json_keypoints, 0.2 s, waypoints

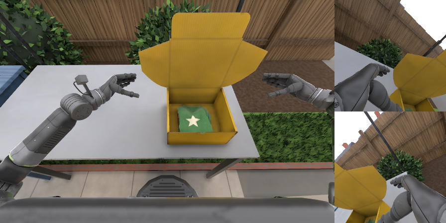R 481 -426 236, 21 93 -30, 97 -22 0, 96, tips 15 -12 123, 21 104 125, 4 106 126, -13 107 122, -28 104 102. L 477 136 237, 23 -92 -31, -97 -24 0, 96, tips 15 12 123, 21 -106 124, 4 -107 126, -12 -107 121, -28 -104 102. Base. Head 0 54. Camera 71 -1 631, 57 0 -82, 0 -100 0
{"right": {"points": [455.3, -537.6, 272.6, 424.6, -413.1, 236.1, 537.6, -439.2, 236.5], "thumb": [14.8, -12.1, 122.9], "index": [20.9, 103.6, 124.9], "middle": [3.8, 106.5, 125.6], "ring": [-12.7, 106.8, 121.7], "little": [-28.2, 104.3, 102.2]}, "left": {"points": [449.5, 246.7, 273.8, 420.5, 122.0, 236.7, 533.1, 149.7, 236.9], "thumb": [14.9, 11.9, 122.7], "index": [21.0, -105.5, 124.3], "middle": [4.0, -106.7, 125.5], "ring": [-12.3, -106.9, 121.2], "little": [-28.3, -104.3, 102.3]}, "base": [0.0, 0.0, 0.000], "head": [0.001, 0.949]}

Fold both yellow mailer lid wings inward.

{"right": {"points": [466.9, -540.2, 267.5, 439.1, -413.6, 236.2, 551.6, -442.1, 236.5], "thumb": [14.9, -11.8, 123.2], "index": [20.9, 105.8, 124.1], "middle": [3.9, 106.7, 125.6], "ring": [-12.6, 106.8, 121.7], "little": [-27.6, 103.9, 102.3]}, "left": {"points": [460.7, 246.2, 268.5, 435.2, 119.4, 236.4, 547.1, 150.0, 236.4], "thumb": [14.8, 11.9, 123.1], "index": [20.9, -105.4, 124.6], "middle": [4.1, -106.1, 125.9], "little": [-28.0, -104.1, 102.0]}, "base": [0.0, -0.1, 0.000], "head": [0.002, 0.948]}
